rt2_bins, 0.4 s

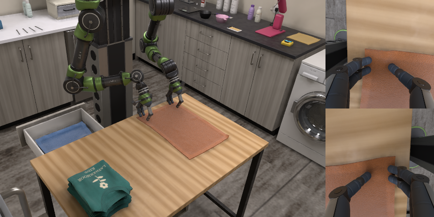R 279 -47 838, 1 0 -100, -100 1 -1, 35, tips 0 -27 145, 12 25 146, -12 25 146. L 286 178 838, 0 0 -100, 100 6 0, 35, tips 0 26 145, 12 -25 146, -12 -25 146. Base. Camera 1386 -947 1851, -61 57 -56, 66 75 5

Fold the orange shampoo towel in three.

0 129 128 131 128 128 128 186 128 128 128 128 128 128 128 128 128 128 128 130 128 128 128 204 128 122 126 128 132 127 128 132 127 128 128 128
